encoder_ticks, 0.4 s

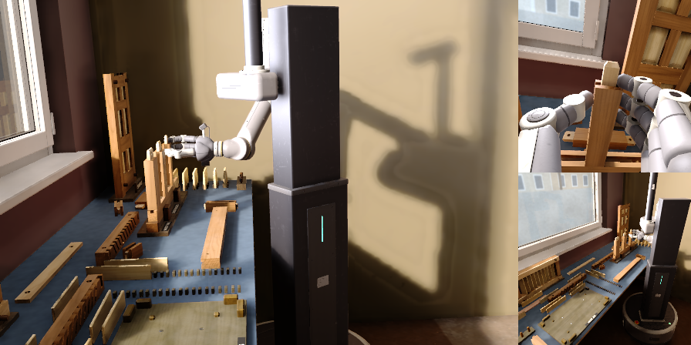R joints 44 96 25 117 -64 -77 74, 491 201 216, 59 80 2, 80 -59 10, 32, tips 0 -27 176, 30 25 178, 0 28 180, -30 25 179. Torso joints 980. Base. Camera -1325 980 529, 82 -53 -21, -55 -83 -4
2548,3137,2327,3376,1317,1177,2889,32,0,-27,176,30,25,178,0,28,180,-30,25,179,980,0,0,2048

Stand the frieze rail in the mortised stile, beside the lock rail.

2548,3137,2327,3377,1318,1178,2888,47,0,-37,176,30,34,177,0,34,178,-30,35,178,980,0,0,2048
